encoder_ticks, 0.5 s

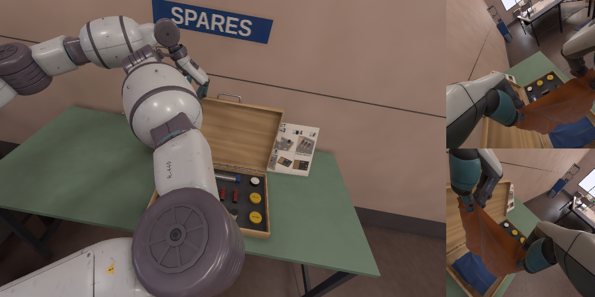R joints 148 41 -104 102 87 -101 104, 725 -193 463, -9 11 -99, 64 -76 -14, 0, tips 21 51 154, 30 64 155, 8 60 154. L joints 133 7 -89 47 111 -74 -18, 895 -115 485, -6 8 -100, -50 86 9, 0, tips 18 -51 153, 31 -61 154, 4 -60 154. Torso joints 455. Base. Camera 296 -562 928, 67 31 -67, 52 -84 13
3737,2518,866,3206,3043,897,3237,0,21,51,154,30,64,155,8,60,154,3565,2129,1033,2584,3315,1206,1840,0,18,-51,153,31,-61,154,4,-60,154,455,0,0,2048

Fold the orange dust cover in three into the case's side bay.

3737,2535,853,3191,3029,910,3206,0,27,92,134,28,36,142,7,48,148,3565,2077,1020,2509,3329,1207,1813,0,27,-90,134,28,-35,141,7,-49,148,455,0,0,2048
